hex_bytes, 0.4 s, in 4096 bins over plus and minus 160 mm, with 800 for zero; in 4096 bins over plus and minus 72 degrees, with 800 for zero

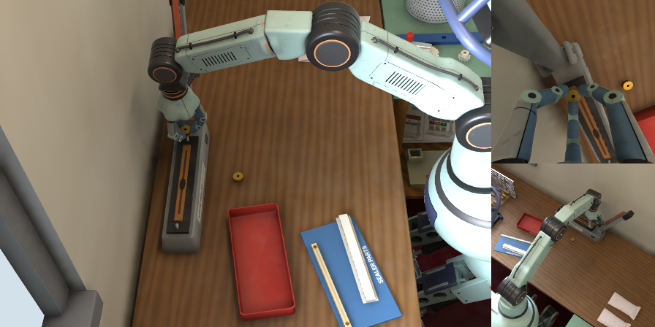R -236 1205 1097, 0 99 14, 56 11 -82, 19, tips 0 -17 146, 14 9 146, -15 9 146. Base. Camera 1317, -6 77 63, 100 8 0

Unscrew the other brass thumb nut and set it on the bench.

9DE9F57057E580E8F8F8B8007D481A8328188197DC815813800800800
